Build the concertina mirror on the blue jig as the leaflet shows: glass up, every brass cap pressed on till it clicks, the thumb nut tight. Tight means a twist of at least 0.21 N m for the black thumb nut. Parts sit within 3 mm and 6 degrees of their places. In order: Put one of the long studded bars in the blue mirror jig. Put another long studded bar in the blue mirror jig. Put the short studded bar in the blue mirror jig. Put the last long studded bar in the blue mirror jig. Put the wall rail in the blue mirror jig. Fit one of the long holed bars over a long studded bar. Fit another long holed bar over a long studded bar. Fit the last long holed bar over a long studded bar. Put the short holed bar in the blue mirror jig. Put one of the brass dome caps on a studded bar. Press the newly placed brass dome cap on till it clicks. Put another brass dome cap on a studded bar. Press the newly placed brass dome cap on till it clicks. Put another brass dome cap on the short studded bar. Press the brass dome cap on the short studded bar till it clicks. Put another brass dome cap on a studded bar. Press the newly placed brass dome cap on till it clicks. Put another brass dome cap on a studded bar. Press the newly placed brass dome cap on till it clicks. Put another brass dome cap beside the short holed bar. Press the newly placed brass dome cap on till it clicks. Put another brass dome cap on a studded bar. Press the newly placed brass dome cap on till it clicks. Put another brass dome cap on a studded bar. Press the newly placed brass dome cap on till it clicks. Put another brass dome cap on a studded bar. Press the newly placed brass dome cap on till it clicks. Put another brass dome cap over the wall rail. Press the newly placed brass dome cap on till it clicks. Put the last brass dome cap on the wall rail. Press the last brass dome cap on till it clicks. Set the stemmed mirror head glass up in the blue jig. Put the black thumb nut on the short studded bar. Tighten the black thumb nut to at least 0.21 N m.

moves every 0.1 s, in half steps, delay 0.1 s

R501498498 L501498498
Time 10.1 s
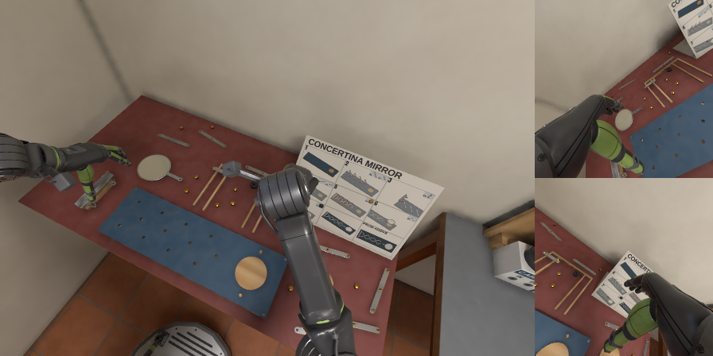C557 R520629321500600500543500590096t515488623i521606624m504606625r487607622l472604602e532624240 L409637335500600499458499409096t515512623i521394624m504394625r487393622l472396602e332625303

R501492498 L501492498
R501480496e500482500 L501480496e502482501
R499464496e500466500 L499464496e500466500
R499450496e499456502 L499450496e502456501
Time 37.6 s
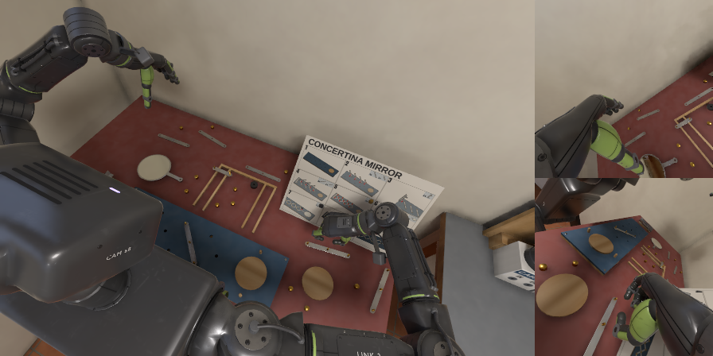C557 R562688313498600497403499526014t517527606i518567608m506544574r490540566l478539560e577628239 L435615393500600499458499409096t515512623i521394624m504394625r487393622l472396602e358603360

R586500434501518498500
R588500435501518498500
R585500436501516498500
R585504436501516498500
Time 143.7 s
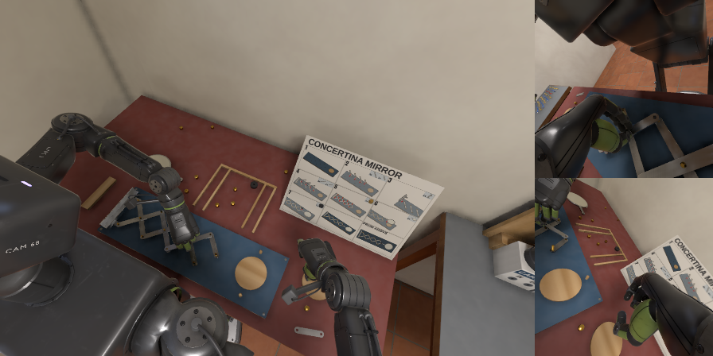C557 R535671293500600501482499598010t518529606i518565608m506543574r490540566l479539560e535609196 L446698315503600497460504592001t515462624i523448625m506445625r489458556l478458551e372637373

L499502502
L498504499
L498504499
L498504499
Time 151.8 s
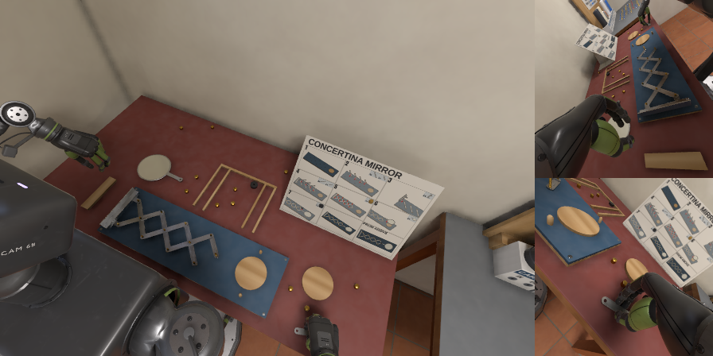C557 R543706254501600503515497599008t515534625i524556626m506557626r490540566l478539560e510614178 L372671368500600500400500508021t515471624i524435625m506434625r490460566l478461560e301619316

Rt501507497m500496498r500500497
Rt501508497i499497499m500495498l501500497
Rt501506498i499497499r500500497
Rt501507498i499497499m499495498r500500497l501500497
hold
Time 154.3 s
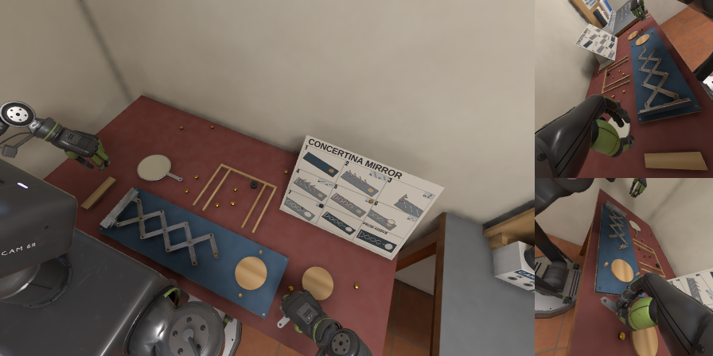C557 R526688264497600503435496576000t515539623i522552624m506557625r490543556l478541551e519616183 L372671368500600500400500508021t515471624i524435625m506434625r490460566l478461560e301619316

R471498522500462500500
R470498519500462500500
R470500519500462500500
R469500521500462500500
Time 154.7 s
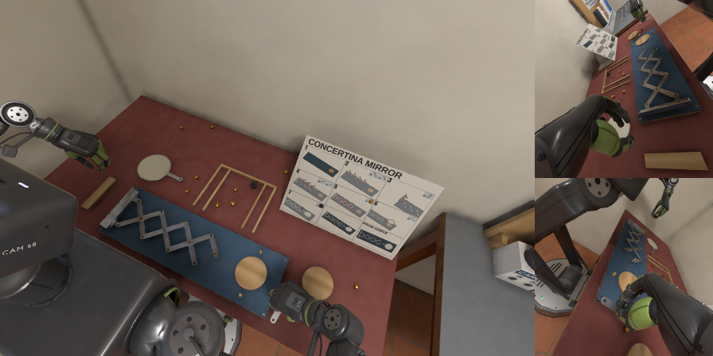C557 R520688269497600502416496555000t515539623i522552624m506557625r490543556l478541551e529617189 L373671368500600500400500508021t515471624i524435625m506434625r490460566l478461560e301619316

R471498522499462502500
R471498522499462502500
R472498520500462500500
R470498519500462500500
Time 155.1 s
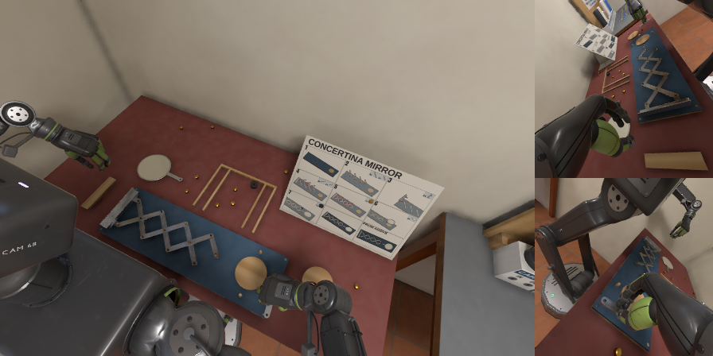C557 R513689273496600501404496529000t515539623i522552624m506557625r490543556l478541551e539618199 L373671368500600500400500508021t515471624i524435625m506434625r490460566l478461560e301619316

R470498519500462500500
R469500521502462501500
R469500521502462501500
R470498519500462500500
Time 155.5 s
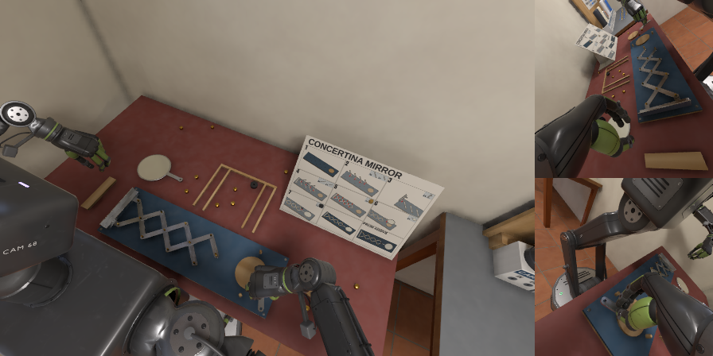C557 R507689277496600500400496501000t515539623i522552624m506557625r490543556l478541551e547620212 L373671368500600500400500508021t515471624i524435625m506434625r490460566l478461560e301619316

R470498519500462500500
R470498519500462500500
R470498519500462500500
R470498519500462500500e521502586
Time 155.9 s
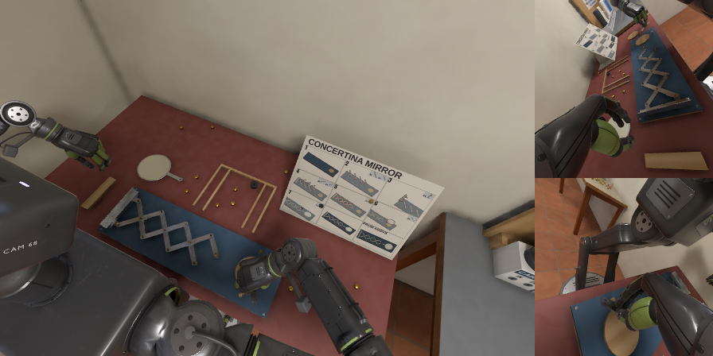C557 R500688282496600499404496472000t515539623i522552624m506557625r490543556l478541551e554622228 L373671368500600500400500508021t515471624i524435625m506434625r490460566l478461560e301619316

R470498519500462500500
R470498519502462501500
R470500519499462502500
R470498519500462500500 L501498498
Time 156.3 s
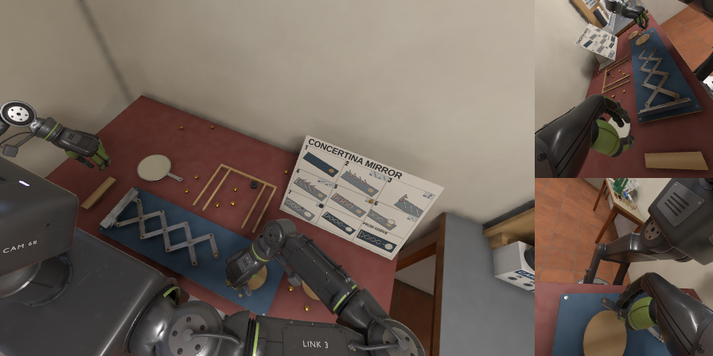C557 R493688286497600499416496446000t515539623i522552624m506557625r490543556l478541551e557623247 L373671368500600500400500508021t515471624i524435625m506434625r490460566l478461560e301619316

R470498519500462500500
R471498517502462501500
R471498517502464501500
R470498519500464500500
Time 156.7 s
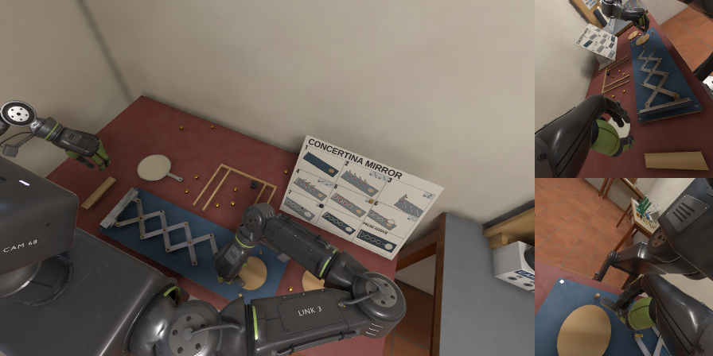C557 R487688290497600497435496424000t515539623i522552624m506557625r490543556l478541551e556625266 L373671368500600500400500508021t515471624i524435625m506434625r490460566l478461560e301619316

R471500517500462500500e473500586
R469500517500462500500
R471498517500462500500
R471498517502462501500
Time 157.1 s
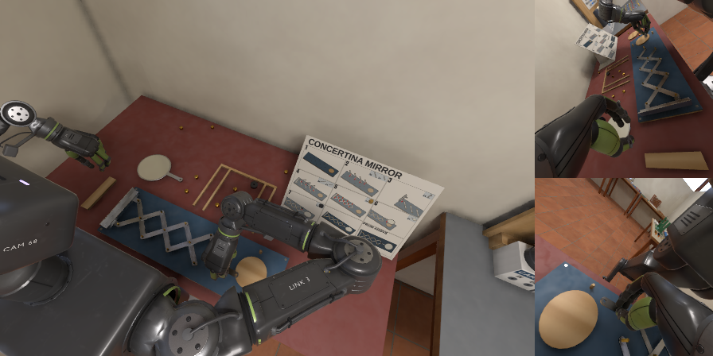C557 R480689294498600497458496409000t515539623i522552624m506557625r490543556l478541551e550626284 L373671368500600500400500508021t515471624i524435625m506434625r490460566l478461560e301619316

R471498517502462501500
R471500517500462500500
R471500517500462500500
R469502517502462501500e450496561
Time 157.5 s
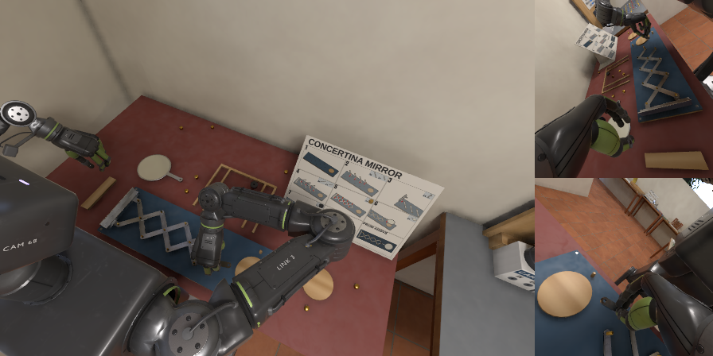C557 R474688299499600496486496401000t515539623i522552624m506557625r490543556l478541551e540627299 L372671368500600500400500508021t515471624i524435625m506434625r490460566l478461560e301619316

R469502517502462501500
R474504514500464500500
R479506512500470500500
R485512507500476500500
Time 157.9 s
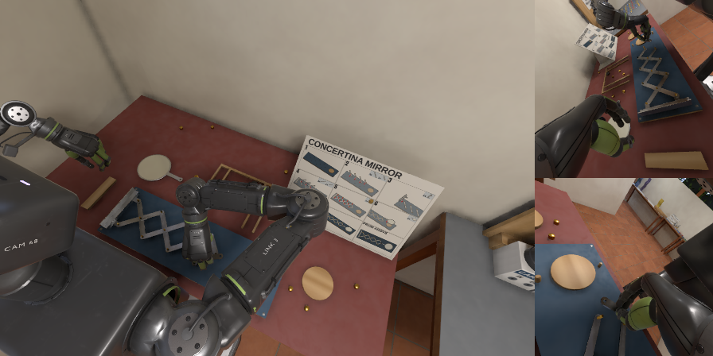C557 R467689303500600496514496401000t515539623i522552624m506557625r490543556l478541551e529628311 L372671368500600500400500508021t515471624i524435625m506434625r490460566l478461560e301619316

R490514505502480501500
R495512502502488501500
hold
R501500496500498500500
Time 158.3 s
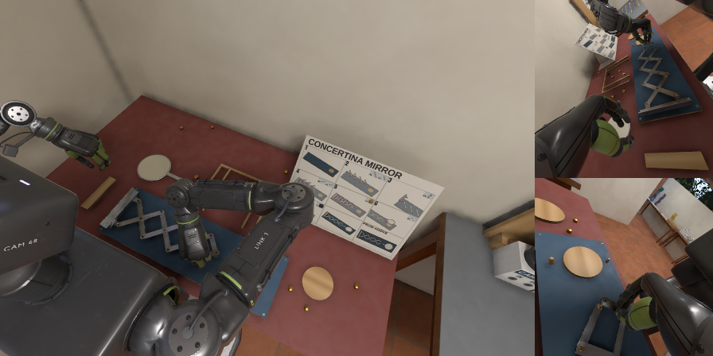C557 R464692305500600497528497404000t515539623i522552624m506557625r490543556l478541551e524630315 L372671368500600500400500508021t515471624i524435625m506434625r490460566l478461560e301619316

hold
hold
R501498498
hold
R501498496
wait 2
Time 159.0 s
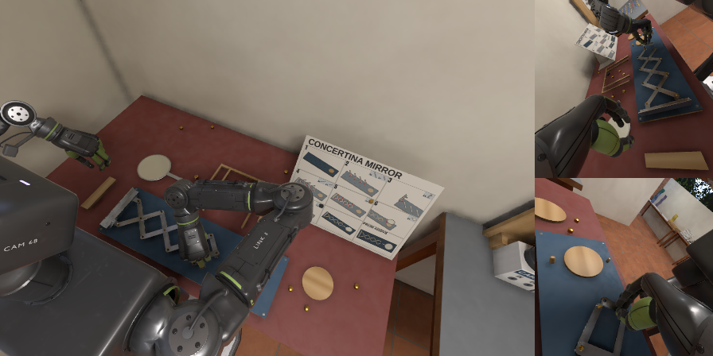C557 R464692304500600496529496404000t515539623i522552624m506557625r490543556l478541551e523630315 L372671368500600500400500508021t515471624i524435625m506434625r490460566l478461560e301619316

hold
R498502495501498498500
R496506494501496496500
R494508494501494496500
R496506494
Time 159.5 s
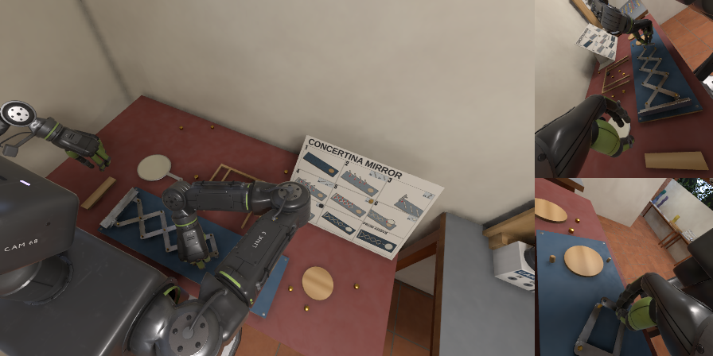C557 R464693304502600497531496405000t515539623i522552624m506557625r490543556l478541551e522630316 L373671368500600500400500508021t515471624i524435625m506434625r490460566l478461560e301619316

R498504495501498498500
hold
hold
hold
R503494499502498501500
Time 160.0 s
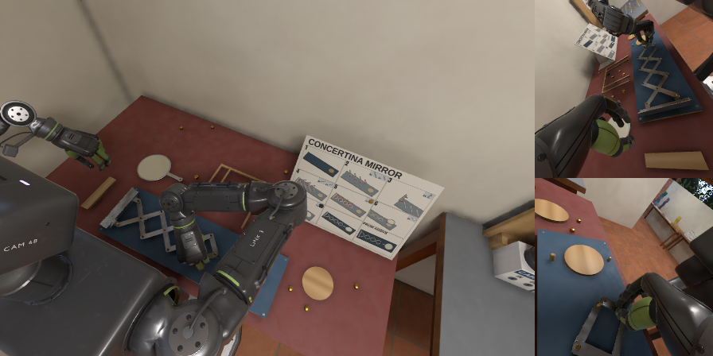C557 R463694304504600497532496405000t515539623i522552624m506557625r490543556l478541551e520631317 L373671368500600500400500508021t515471624i524435625m506434625r490460566l478461560e301619316

R502494501502496501500
R502494501501496498500
hold
R501498496500500500500
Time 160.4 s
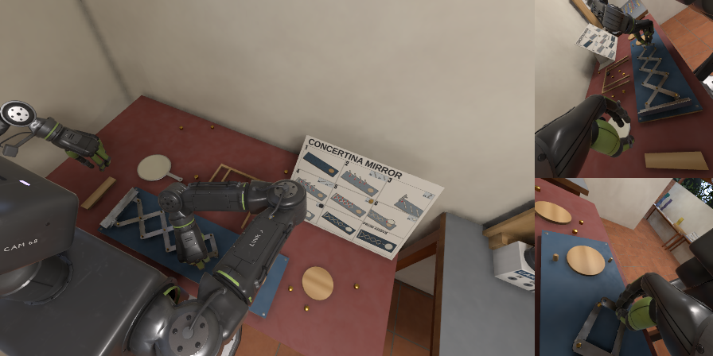C557 R463694304504600498534496406000t515539623i522552624m506557625r490543556l478541551e520630317 L373671368500600500400500508021t515471624i524435625m506434625r490460566l478461560e301619316

hold
hold
R501500498
R499502497500502500500
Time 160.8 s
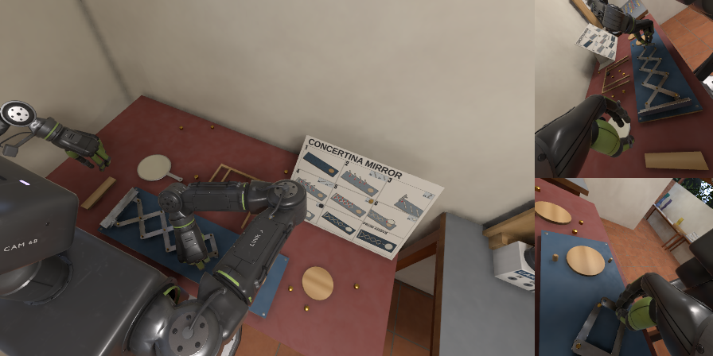C557 R463694304504600498534496406000t515539623i522552624m506557625r490543556l478541551e520630317 L373671368500600500400500508021t515471624i524435625m506434625r490460566l478461560e301619316

R499504497
R501504498
R501504498
R501504498
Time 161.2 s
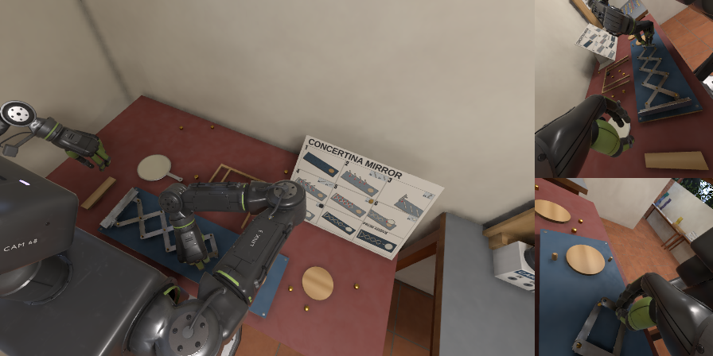C557 R463695304504600498533496406000t515539623i522552624m506557625r490543556l478541551e520631317 L372671368500600500400500508021t515471624i524435625m506434625r490460566l478461560e301619316

R501506496
R501508496
R501508498
R501508498
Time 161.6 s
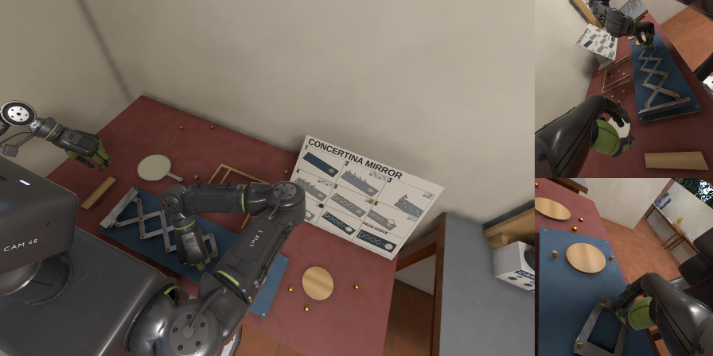C557 R463697304504600497533496406000t515539623i522552624m506557625r490543556l478541551e520632317 L373671368500600500400500508021t515471624i524435625m506434625r490460566l478461560e301619316

R501508498
R501508498
R501508498
R501508498
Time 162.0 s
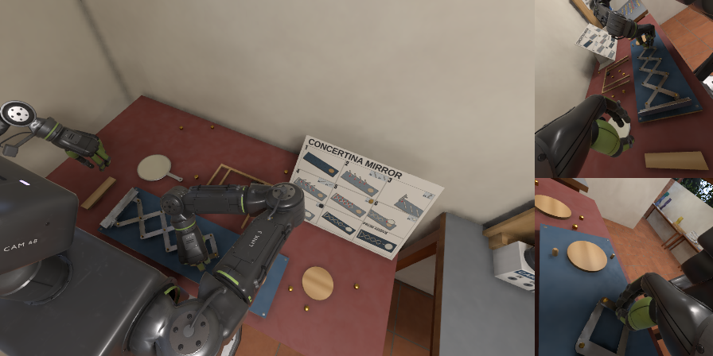C557 R463699304504600498533496406000t515539623i522552624m506557625r490543556l478541551e519633317 L372671368500600500400500508021t515471624i524435625m506434625r490460566l478461560e301619316

R501508498
R501506498
hold
R501500498
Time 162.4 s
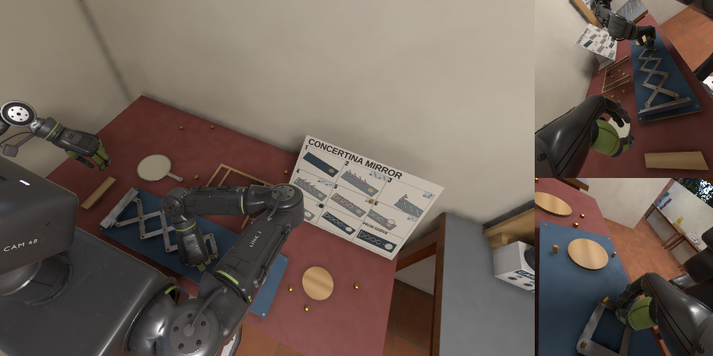C557 R463700304504600497533496406000t515539623i522552624m506557625r490543556l478541551e519635317 L373671368500600500400500508021t515471624i524435625m506434625r490460566l478461560e301619316

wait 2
Rm500495498
Rt500502499i501503500m500498498r500499502l500499501
Rt500495500i501509501m500504499r500499504l501499503
Rt500490501i501512502m500508500r500496507l501498507
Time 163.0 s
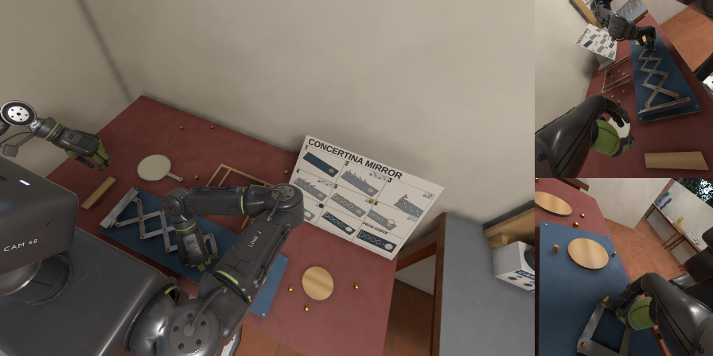C557 R463701304504600497533496406001t515539623i523553624m506557625r490543557l478541551e519635317 L373671368500600500400500508021t515471624i524435625m506434625r490460566l478461560e301619316

Rt500489502i501510502m500509501r500498508l501499505
hold
Ri500502500l500500502
Rt500499500
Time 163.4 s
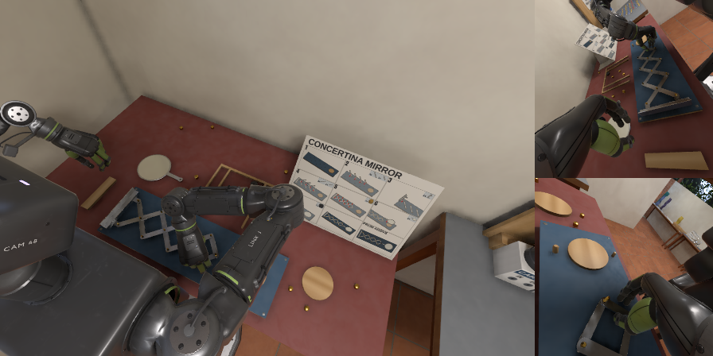C557 R463701304504600498533496406022t515528625i524565626m506566626r490540565l479539558e519635317 L373671368500600500400500508021t515471624i524435625m506434625r490460566l478461560e301619316

Rr500500501l500500502
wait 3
R501498496
R501494496
R501490498
R501478498
R501464498e501474504
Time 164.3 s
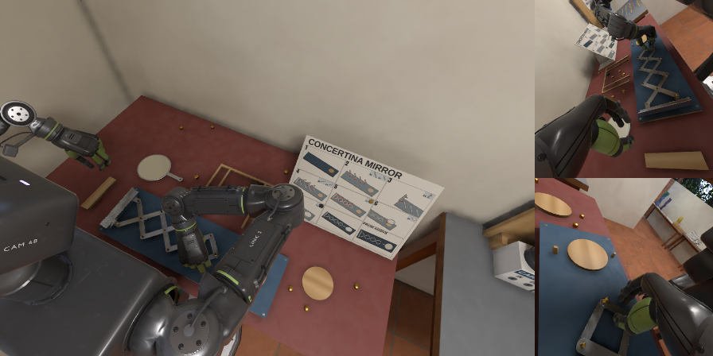C557 R463700304504600498533496406022t515528625i524565625m506566626r490540566l478540559e519634317 L373671368500600500400500508021t515471624i524435625m506434625r490460566l478461560e301619316

R501452496e501466504
R501448496
R501454496
R503464499
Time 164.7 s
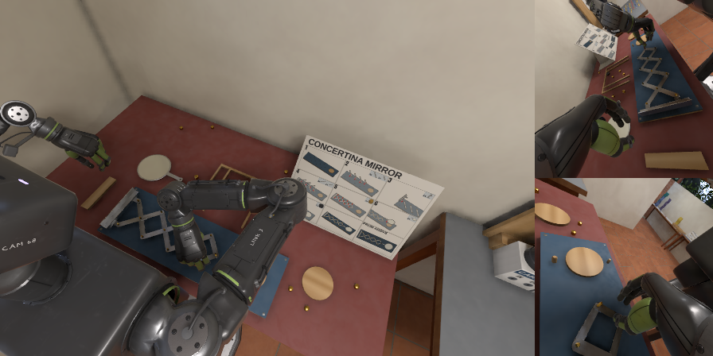C557 R463690304504600498533497406022t515528625i524565625m506566626r490540566l478540559e520628317 L372671368500600500400500508021t515471624i524435625m506434625r490460566l478461560e301619316

R503480499
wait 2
Ri500501500
Rt500496501i500506502m500496497
Rt499484502i498519503m499484485
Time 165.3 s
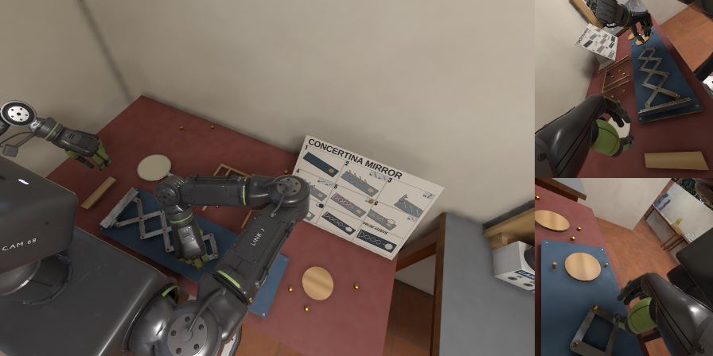C557 R463686304504600498533496406022t515528625i524565625m506566626r490540566l478540559e521626317 L373671368500600500400500508021t515471624i524435625m506434625r490460566l478461560e301619316

Rt499470501i497532501m499477466
Rt500465498i494533497m500482460
Rt500474496i494522495m501493468
Rt501486497i495510497m501501481
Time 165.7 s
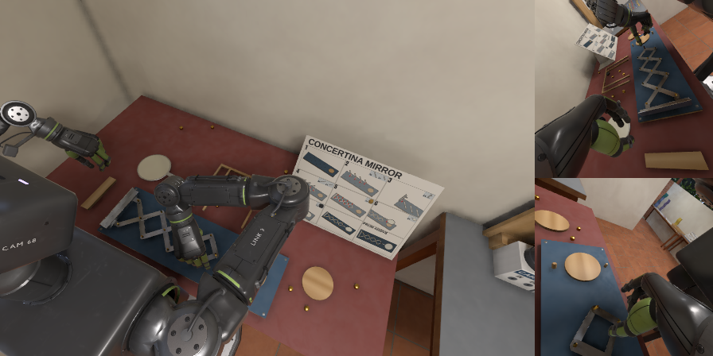C557 R463686304504600498533496406053t514502626i521596627m505543594r490540566l478540559e521626317 L373671368500600500400500508021t515471624i524435625m506434625r490460566l478461560e301619316

Ri497505498m501501491
hold
R500498500t500505501i499495501
R502498518500504500500t500515501i500484501
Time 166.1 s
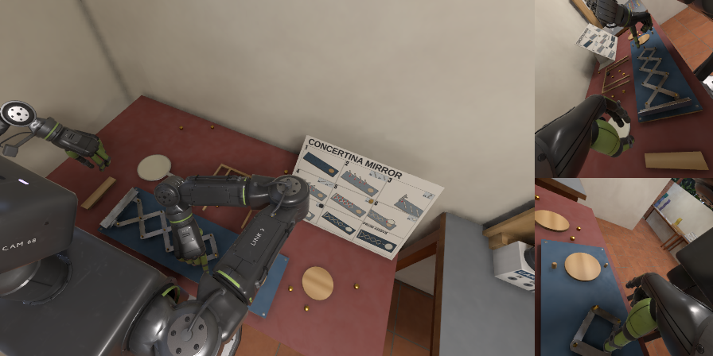C557 R463686304504600498533496406071t515488623i515605624m506544575r490540566l478540559e521626317 L373671368500600500400500508021t515471624i524435625m506434625r490460566l478461560e301619316

R503500539500508500500t500516501i500484501
R506502561501514503500t500513500i500488500
R506502576501518503500t500512500i500487500e497494503
R508504587500522500500t500514500i500487500
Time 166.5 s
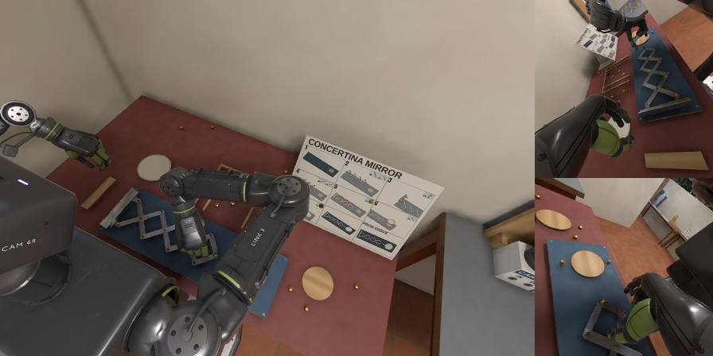C557 R464686312503600497528496404047t516504624i515589625m506543575r490540566l478540559e521626317 L372671368500600500400500508021t515471624i524435625m506434625r490460566l478461560e301619316

R506504593500522500500t500514500i500488500
R507502596501522503500t500511500i500488500
R507504596504522501500t500509500i500495500e471502516
R508512594502522501500t500507500i500495500e461500521
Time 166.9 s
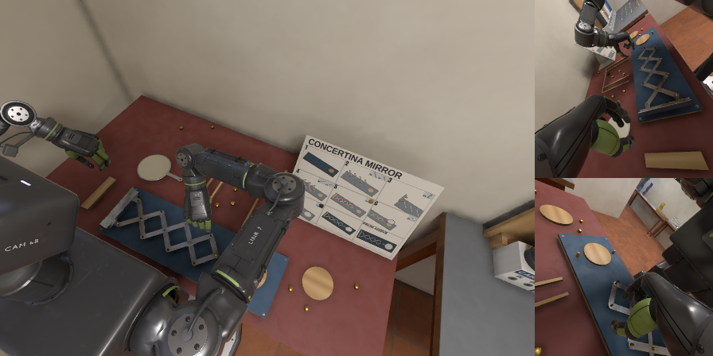C557 R465687332501600496512496401025t515519624i515574625m506543574r490540566l478540559e517626319 L372671368500600500400500508021t515471624i524435625m506434625r490460566l478461560e301620316

R506520589502522501500t500502500i500497500
R504534569502520501500i500499500
R503542546504516501500t500504499i500494499m500500499r500500499l500500499
R503546522504512501500t499500500i499500500m499500500r500500499l500499500
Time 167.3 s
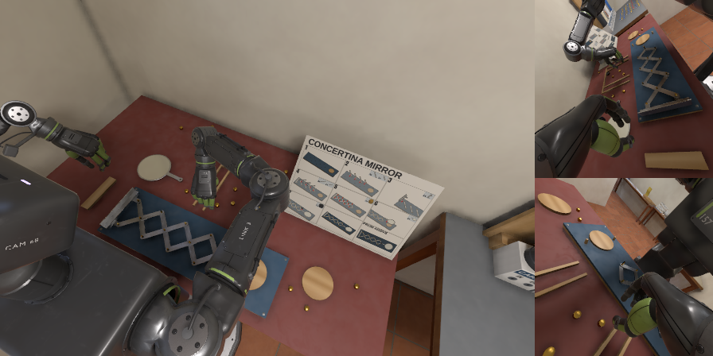C557 R466692351500600496495496400017t515524625i515569625m506543574r490540566l478540559e509629323 L372671368500600500400500508021t515471624i524435625m506434625r490460566l478461560e301619316

R502538507502508501500t500504499i500496499m500500499
R501522498t500499500i500501500m500500501r500500501
Rr500500501
Rt500499501
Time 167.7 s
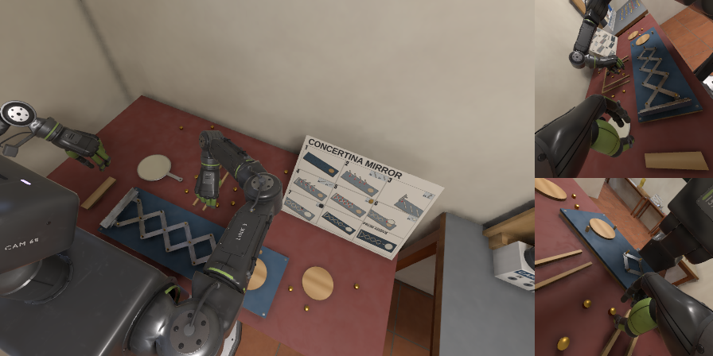C557 R466700354499600496489496401013t515527624i515566625m506543574r490540565l478539559e506634323 L373671368500600500400500508021t515471624i524435625m506434625r490460566l478461560e301619316

hold
R501500498
R501512498503502499500
R501524498
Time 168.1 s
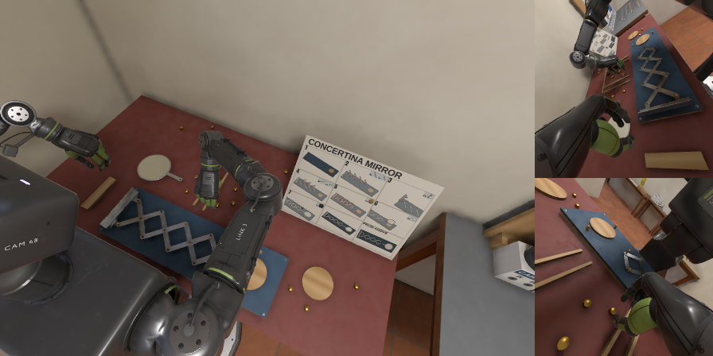C557 R466700355499600497489497401015t515526625i515568625m506543575r490540566l478539559e506634323 L372671368500600500400500508021t515471624i524435625m506434625r490460566l478461560e301619316

R501526498
R499524497
R499518496
R501512496500500500500
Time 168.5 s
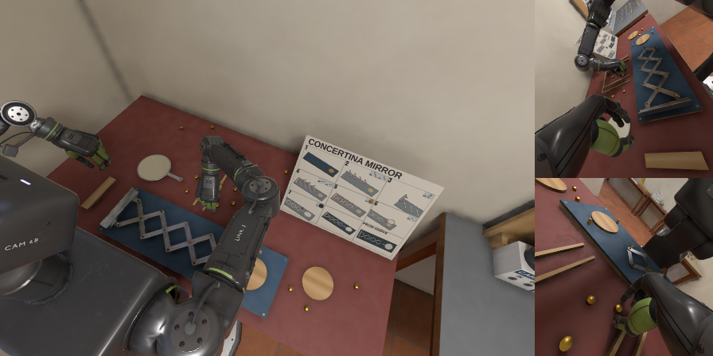C557 R466706355500600498488498401015t515526625i515568625m506543575r490540566l478539559e505637323 L373671368500600500400500508021t515471624i524435625m506434625r490460566l478461560e301619316

R501508498
R501506496
R501502496t500499500
Rt500506500i500497501
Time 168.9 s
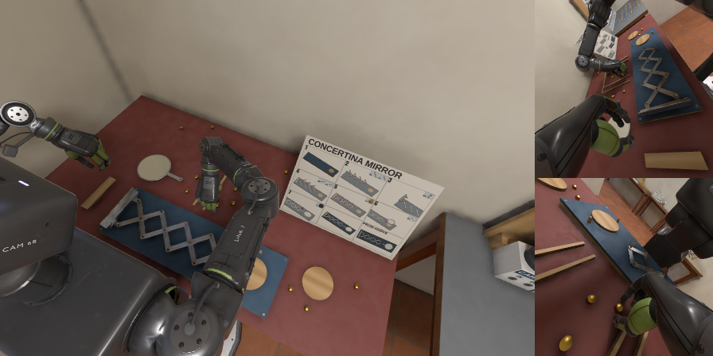C557 R466707355500600498488498401014t515526625i515568625m506543575r490540566l478539559e505638323 L372671368500600500400500508021t515471624i524435625m506434625r490460566l478461560e301619316

R501500496
Ri500496500
Rt500507500i500494500
Rt500506500i500494500
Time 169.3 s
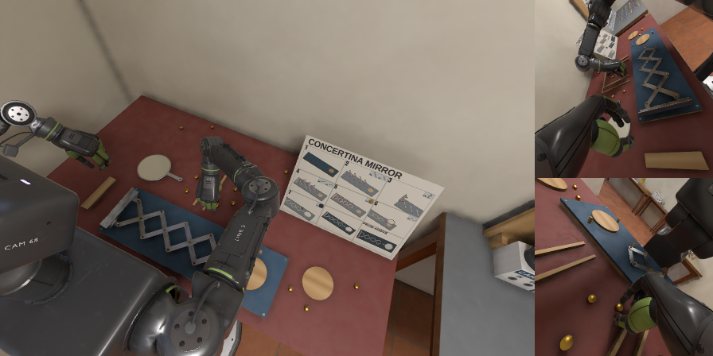C557 R466706355500600498488498401009t515530625i515564626m506543575r490540566l478539559e505638323 L373671368500600500400500508021t515471624i524435625m506434625r490460566l478461560e301619316

R501500496t500506499i501494500
R501500496t500508499i501493500
Rt500504499i500497499
Rt501507498i501493498m500500498r500500499l501501499
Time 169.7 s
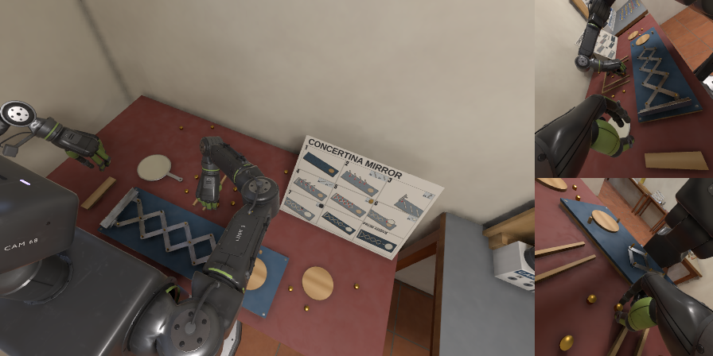C557 R466706355500600498488498401003t515534625i516559627m506543575r490540566l478539559e505638323 L372671368500600500400500508021t515471624i524435625m506434625r490460566l478461560e301619316

Rt501511496i502490496m500500497r500500497l501501497
hold
R501498496t501511497m500500497r500500497
Rt500508498i500493498m500500497r500500497l500500498
